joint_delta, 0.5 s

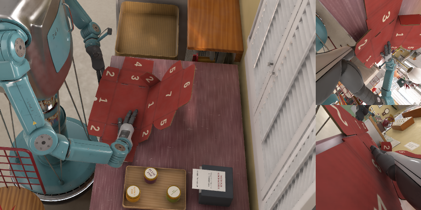R joints 19 27 -37 61 104 -53 -113, 395 -142 722, 18 34 -92, 5 94 35, 30, tips 56 105 72, 27 146 94, 4 154 101. L joints -16 34 -32 88 136 -47 38, 233 87 845, 17 -86 48, -25 43 87, 96, tips 15 36 106, 21 -130 106, 4 -131 108. Torso joints 380. Base. Camera 513 -1057 2224, -1 59 -81, 99 11 6

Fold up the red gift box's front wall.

R499500482508462537523499t501494508i501491509m501495506 L558607376728296780661500t500500500i502502502m500500500
